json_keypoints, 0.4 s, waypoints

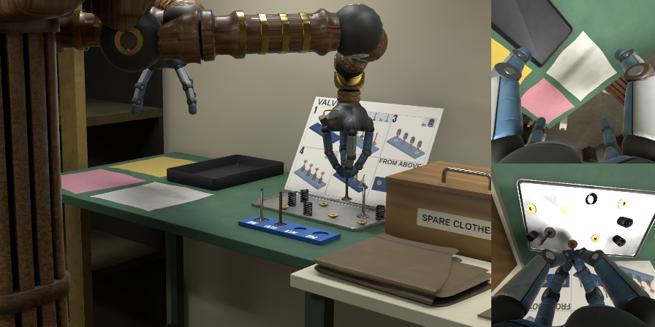R 749 -315 952, 0 0 -100, 71 70 0, 1, tips 0 -10 179, 9 0 179, 0 11 180, -12 0 179. L 586 199 1094, 0 0 -100, 0 -100 0, 195, tips 0 110 179, 110 0 179, 0 -110 179, -110 0 179. Base. Camera -951 -1441 1377, 74 64 -20, 66 -75 0
{"right": {"points": [749.3, -314.5, 1072.0, 741.7, -322.2, 952.0, 756.6, -307.4, 951.9], "thumb": [0.0, -10.1, 179.3], "index": [9.5, -0.1, 179.2], "middle": [0.0, 10.5, 179.7], "ring": [-11.6, -0.3, 179.0]}, "left": {"points": [586.5, 199.3, 1214.4, 586.0, 91.2, 1094.8, 587.0, 306.6, 1094.1], "thumb": [0.0, 109.7, 178.9], "index": [109.8, 0.0, 178.8], "middle": [0.0, -109.8, 178.8], "ring": [-109.8, 0.0, 178.8]}, "base": [0.0, 0.0, 0.000]}

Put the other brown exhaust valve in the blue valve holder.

{"right": {"points": [727.8, -317.7, 1097.5, 720.5, -325.3, 977.6, 734.6, -311.1, 977.5], "thumb": [0.0, 0.9, 173.1], "index": [-6.3, 0.0, 169.3], "middle": [-0.1, -6.6, 169.7], "ring": [4.5, -0.2, 168.9]}, "left": {"points": [587.4, 199.0, 1214.1, 587.1, 91.4, 1094.0, 587.2, 306.8, 1094.2]}, "base": [-0.4, -0.3, 0.000]}
